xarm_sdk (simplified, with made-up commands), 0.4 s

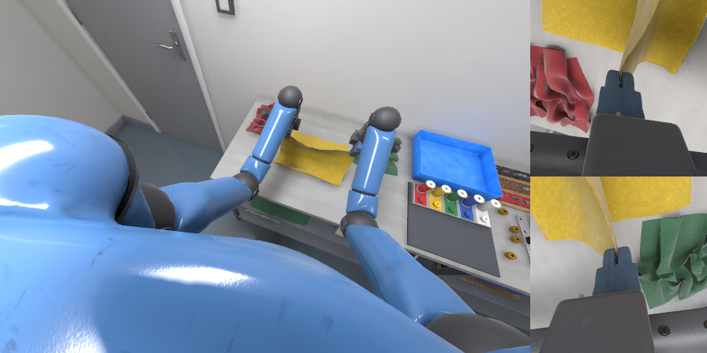R 622 -157 963, 20 0 -98, 98 0 20, 2. L 620 126 956, 20 0 -98, -98 0 -20, 2. Base. Camera 92 23 1564, 44 17 -88, 36 -93 0
right.set_servo_cartesian([622.0, -156.9, 963.4, 168.2, 0.0, 90.0])
right.set_gripper_position(15)
left.set_servo_cartesian([620.4, 125.8, 956.5, -168.5, 0.2, -90.2])
left.set_gripper_position(15)
base.move(0.0, 0.0, 0.0)

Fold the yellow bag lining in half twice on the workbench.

right.set_servo_cartesian([695.7, -158.4, 919.3, 174.7, 0.3, 90.2])
right.set_gripper_position(0)
left.set_servo_cartesian([690.8, 123.6, 910.5, -174.7, 0.1, -90.3])
left.set_gripper_position(0)
base.move(0.0, -0.1, 0.0)
